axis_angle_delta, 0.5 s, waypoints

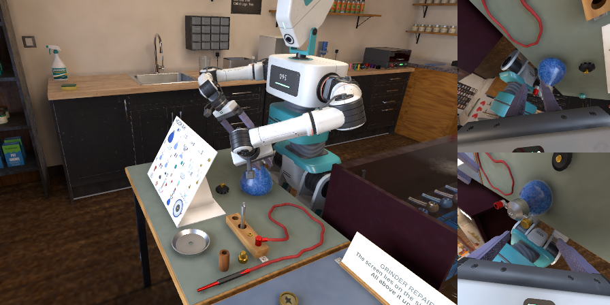R 291 -23 207, -57 32 -76, 14 -87 -47, 128. L 351 219 194, -64 -45 -62, 76 -48 -43, 34. Base. Camera 907 1040 687, -41 -81 -42, -90 43 3

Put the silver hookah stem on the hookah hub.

right position: 0.9 -2.2 -0.4; rotation: 0.88 -0.12 0.46 38.8; gripper: 12.8
left position: 5.6 4.9 -0.5; rotation: 0.78 -0.18 0.60 42.4
base: 0.0 0.0 0.0
